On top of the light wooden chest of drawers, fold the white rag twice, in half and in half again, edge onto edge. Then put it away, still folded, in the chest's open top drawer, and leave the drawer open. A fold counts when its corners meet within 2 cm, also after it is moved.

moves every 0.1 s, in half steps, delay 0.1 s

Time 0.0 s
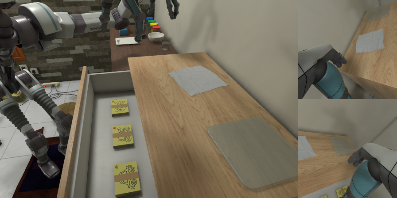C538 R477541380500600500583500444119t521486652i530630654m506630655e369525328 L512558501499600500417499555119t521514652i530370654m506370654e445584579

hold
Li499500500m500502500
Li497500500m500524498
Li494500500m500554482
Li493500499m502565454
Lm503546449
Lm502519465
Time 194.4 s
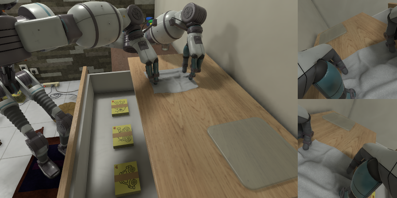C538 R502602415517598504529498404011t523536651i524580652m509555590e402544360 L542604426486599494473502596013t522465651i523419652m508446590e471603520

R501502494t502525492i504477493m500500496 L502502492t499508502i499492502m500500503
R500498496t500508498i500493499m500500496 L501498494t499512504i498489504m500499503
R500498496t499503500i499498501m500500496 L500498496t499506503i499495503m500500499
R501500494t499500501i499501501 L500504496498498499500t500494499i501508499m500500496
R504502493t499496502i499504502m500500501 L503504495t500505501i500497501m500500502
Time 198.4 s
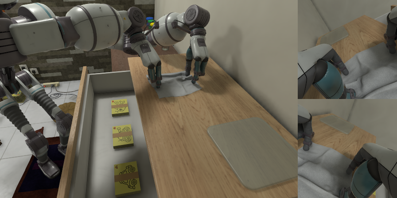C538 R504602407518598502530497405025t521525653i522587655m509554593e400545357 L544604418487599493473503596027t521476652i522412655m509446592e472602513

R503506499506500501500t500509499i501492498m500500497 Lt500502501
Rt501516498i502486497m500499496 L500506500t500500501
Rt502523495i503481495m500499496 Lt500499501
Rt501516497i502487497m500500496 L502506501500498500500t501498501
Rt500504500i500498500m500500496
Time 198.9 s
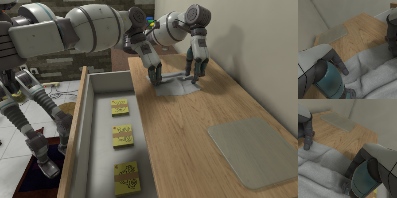C538 R504603408517598505530500405000t523543650i525569650m509553589e400546356 L544604418486599495473501596026t521476653i522412655m509446592e473601512

Rt499493503i498508504m500500496 Lt500498500
R500500500t499491503i498509504m500500496 Lt500497500
Rt499494502i499505502 Lt500496500
Rt500499501i500500501m500501499
Rt500501500i500499500m500501501 Lt500496500
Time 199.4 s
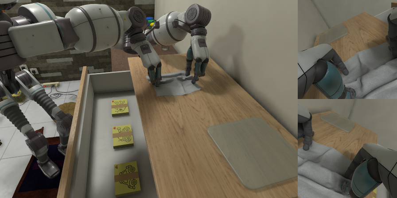C538 R504602408517598505530500405005t522539652i524574654m509554583e400546356 L544604418486599496472500596024t521473654i522412655m509446592e473601512

Lt500496499
Rm500500502
Rt500500501m500500503 Lt500497499
Rt500499501i500501501m500500503
Rm500500503
R503502499t499499500m500500503
R503498499t499500500i500499500
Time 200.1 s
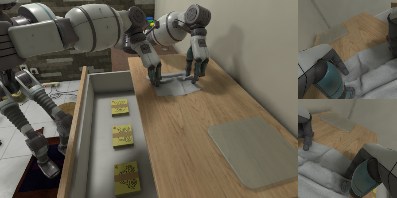C538 R504602407517598505530500405005t522539653i524574655m509554588e400546356 L544604418486599496472500596021t522470653i522412655m509446592e473601512

R503494499m500500502
R503494495497498501500 Lt499500500
R502496492496496500500
Ri499504500m500500503e497488501
R502502497t500496500i499507500
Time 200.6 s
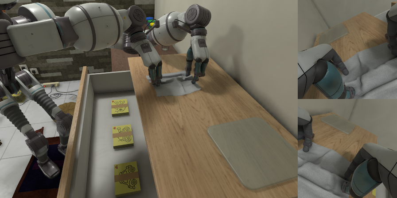C538 R505601406517598503532498405005t521539653i524574655m509554591e400544356 L544604418486599496472500596021t522471653i522412655m509446592e473601512

R503506499t500493500i499510500 L501506498
R503510499502500501500t500491500i499510500 Lt499500501
R501508498503500502500 Lt499501501
R501506498
Rt500498500 Lt499501500
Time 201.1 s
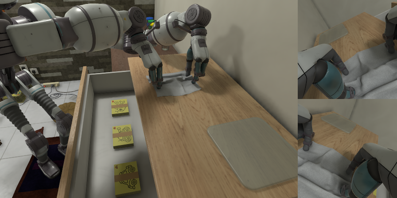C538 R505602406516599505532499405020t521530653i523587655m509554593e400545356 L544604418486599496472500596021t521471654i522412655m509446592e473601512

hold
Rt500498501
hold
Rt500501501i500497500 Lt500499500i500502500
Rt501508498i501491498m500500499 L502506497500502500500t501494499i501506499m500500499
R501506498t502521494i503479494m500499496 L502506497502500501500t500497500i500503500m500500501
R503506495t503532489i505470489 L501506494502500501500t500494499i500505499m500499500
R504502493t503528490i505474490m500500496 L502504492t501483496i502516496m500500497
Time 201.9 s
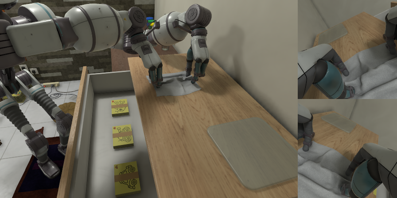C538 R505603406516599505532500405000t523545650i525571651m509554590e400545355 L544604418486599497472499596017t522468653i523416655m509446593e473600511

Rt501515495i502487496m500500496 L502504492500500500500t503470490i505528490
R502500497501502498500t500510498i501492498m500500496 Lt503468488i505530488m500500496
R500500496t499505500i499496500m500500496 L502500497t502478491m500500496
R500500496t500504500i500496500m500500496 L500500496t502478491m500500496
R502500497t500502500i500497500m500500496 L501500494t502477491i504522491m500500496
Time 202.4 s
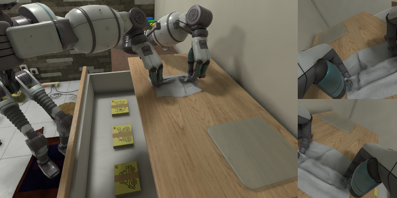C538 R505603405517598505531500405000t523548650i525569652m509554584e399545355 L544604416485599497473499596000t523452649i525432651m509446587e473600509

R502500497t500501500i500499500m500500496 L501500494i504522491m500500496
Rt500499501i500501501m500501497 Lt501480492i503520492m500500496
R501500498t499498501i499502501 Lt501484495i502516494m500500496
Rt499497501i499503501m500501501 Lt500490497i501510497m500500497
Rt499498501m500500503 Lt500495499i501505499m500499497
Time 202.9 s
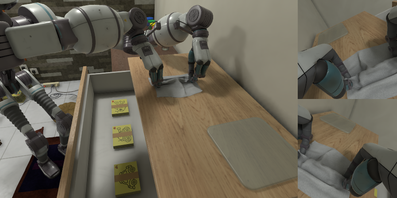C538 R506603404517598505531500405000t522547652i525570653m509555579e399545355 L544604415486599497473499596000t523452650i525432652m509446581e473600509

R500502500i500501501m500500504 Lt499498500i500503500
Rm500500504 L501500498t499500501i500500501m500499499
Rt500503499i501495499m500500503 L501500498502500501500t500492498i501507498m500500502
Rt501513496i502486495 Lt502480492i504519492m500500503
Rt502523491i504477490m500500499 Lt504469486i506530485m500500502
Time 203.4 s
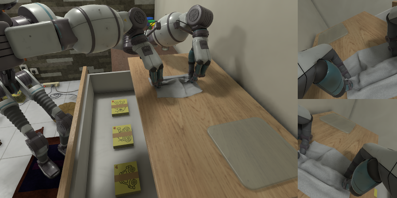C538 R506603404517598505531500405000t522547652i525569654m509555585e399545355 L544604415485599497473498596000t522452652i525432653m509445579e473599508

R500500500t503529487i505472486m500500497 Lm500500499
Rt504531486i506470485m500500496 L500500500
Rt503529487i505472486m500500496 Lt503469486
R501498498t502522491i504477490m500500497 L500498500i506530485
R500496500t501516494i502483493m500500497 L500494500t504469486
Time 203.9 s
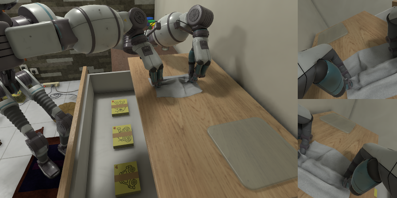C538 R506603404517598505531500405000t523549652i525568654m509555580e399545355 L544604415485599498473498596000t522451651i525432653m509445579e473599508

R500492500t501512496i502487496m500501498 L500492500i506531485
R500488500 L500490500m500499499
R500488500 L500488500
R500490500t501514495i502487495 L500488500t504468485i506532484
R500490500 L500490500
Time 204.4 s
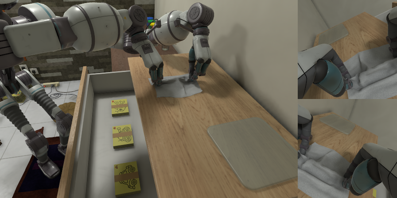C538 R506600404517598505531500405000t522548652i525568654m509556578e399544355 L545602415485599497472498596000t522452652i525432654m509444578e474598508

R500490500m500500501 L500492500
R500494500 L500494500t504467485
hold
hold
hold
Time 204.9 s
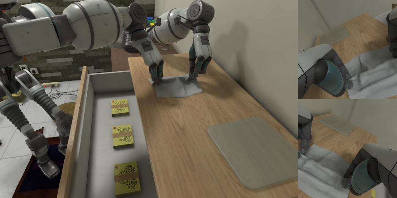C538 R506598404517598505531500405000t522548652i525567654m509556579e399544355 L545600415485599498472498596000t522452652i525432654m509444578e474597507

Lt503470487i505529486m500501501
Lt501485494i502514493m500502506
Lt500505500i499495500m500500507
Lt499513501i498487501m500501509
Lt499516502i498486502m500500505
Lt500511501i499490501
Lt500503500i500497500m499500503
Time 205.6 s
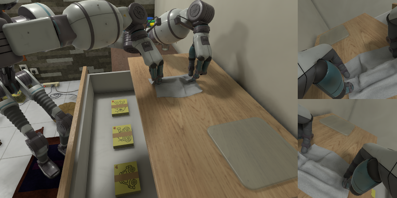C538 R506598404517598505531500405000t522548652i525567654m509556579e399544355 L545600415485599498473498596012t521464653i523419655m509446588e474597507

hold
Li500501500m500500503
Lm500500502
hold
Lm500500501
hold
L501502498t500504500i499496500
L505504496502502504500t500507501i499493500
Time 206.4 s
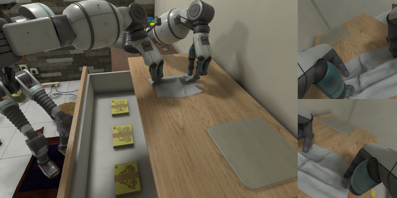C538 R506598404517598505531500405000t522548652i525567654m509556579e399544355 L545600415485599498472498596013t521465653i523419655m509446593e474597507

L506506494504502505500t500506500
L504510493505500503500
L503512495504500500500
L502510497
L501508498502500501500
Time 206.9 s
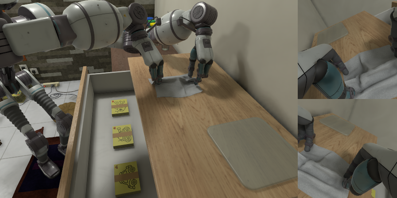C538 R506599404517598505531500405000t522548652i525567654m509556579e399544355 L546602414483598501473495596023t521472653i522412655m509446593e474596504

hold
L498504499
hold
hold
hold
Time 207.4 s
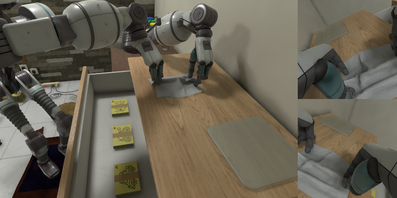C538 R506598404517598505531500405000t522548652i525567654m509556579e399544355 L545603414482598502473494596023t521472653i522412655m509446593e474596503

Lt500499500i500502500
Lt500496500i500504499
Lt501488498i501512497m500500497
Lt502480495i503519495m500501496
Lt502479494i503520494m500500496
Lt502478493i503521493m500500496
L502502501t499513505i498487505m500499504
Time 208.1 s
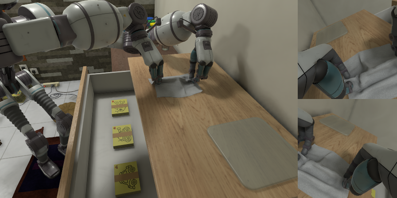C538 R506598404517598505531500405000t522548652i525567654m509556579e399544355 L545603414482598502473494596000t523452649i525432650m509446588e474596503

L501502503t499503502i499497502m500500503
Lt501489497i502511497m500500499
Lt499506502i499494502m500500502
Lt499508503i499490503
Lt499503502i499494502m500500503
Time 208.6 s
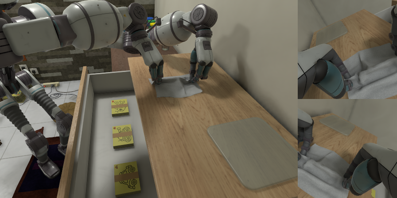C538 R506598404517598505531500405000t522548652i525567654m509556579e399544355 L546604414482598501473494596000t522456652i524427653m509446591e474596504

Lt501492498i501506498m500500498
Lt501483495i502516495m500501496
Lt502476491i503523491m500500496
Lt503473488i505525489m500500496
L499502502i505526488m500500496
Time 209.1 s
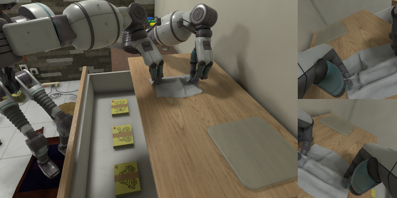C538 R506599404517598505531500405000t522548652i525567654m509556579e399544355 L546603414482598502473494596000t523451651i525431652m509446589e474596504

Lt503473487m500500496
L500500500t503472487i505527487m500500496
Lt503471487i505528487m500500496
Lm500500496
Lm500499497
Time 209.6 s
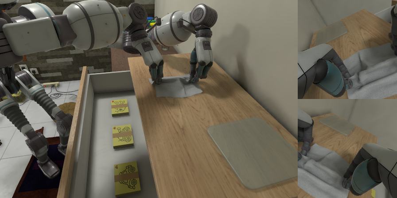C538 R506599404517598505531500405000t522548652i525567654m509556579e399544355 L545604414482598501473494596000t523450651i526431653m509446583e474597504

Lt503470486i505529486m500499498
Lm500499498
R500498500500502500500 L500496500498500499500m500499499
R500496500 L499490502
R502494501500504500500 L500484504496500500500
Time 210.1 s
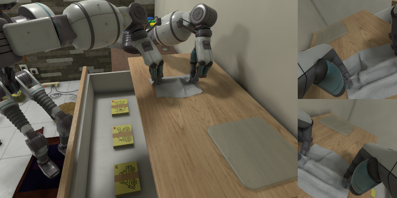C538 R506598404517598505530500405000t522548652i525567654m509556579e399544355 L545603414483598501473494596000t523450651i525431653m509444579e474597504

R500492500500506500500 L500478504492500498500
R500488500 L500474504492500498500
R500482500500504500500 L498470503
R500474500e498480508 L499466502498500499500e503480502
R500470500 L500468500e504478500
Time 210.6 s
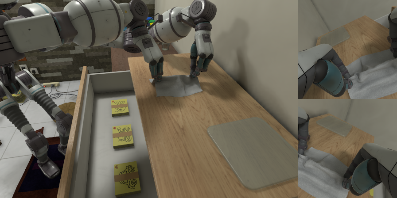C538 R506594404517598505526500404000t522548652i525567654m509556579e399541357 L545595415484599496473500596000t523450651i525431653m509444579e474594506

R500472500 L499474502
R500482500 L500482500
L501492498
R500498500
hold
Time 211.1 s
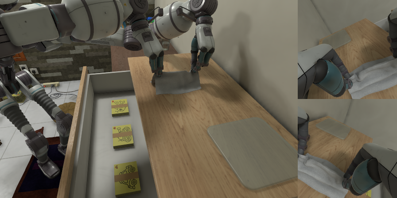C538 R506590404517598505526500404000t522548652i525567654m509556579e399539358 L545591415484599496473500596000t523450651i525431653m509444579e475592505

hold
L500498500
R500494500502500501500 L499492502
R501484503 L500484504502500501500
R500470504503500502500 L499472506503500502500
R497462510506500501500 L496462507506500501500
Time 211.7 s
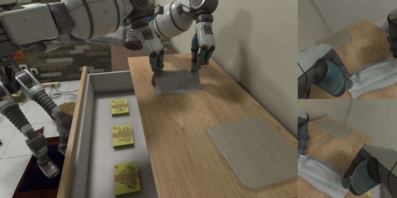C538 R506586405516599506526502404000t522548652i525567654m509556579e399538358 L545588415484599497473498596000t523450651i525431653m509444579e475589504

R494464518511500502500 L493464516511500502500
R494472526516500505500e498494503 L492470525516500505500
R493480535522500506500e501494505 L493480535522500506500
R491486539524500507500e498492503 L492486537525500505500
R492492533520500505500e496488502 L491492532520500505500i506529486
